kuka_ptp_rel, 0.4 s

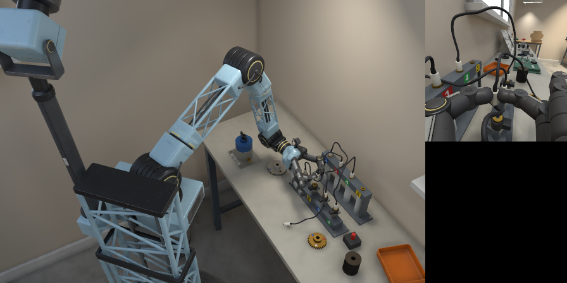R joints 23 61 -2 107 97 -83 77, 469 -492 161, -49 -86 -12, -87 50 -1, 5, tips 0 -17 157, 30 103 174, 0 11 160, -30 94 177. Torso joints 636. Base. Camera -743 -604 1523, 65 31 -70, 36 -93 -7

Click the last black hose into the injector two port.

PTP_REL {A1 -1.64, A2 -0.19, A3 -2.37, A4 4.96, A5 -11.15, A6 3.02, A7 4.92}
GRIP(0.0)
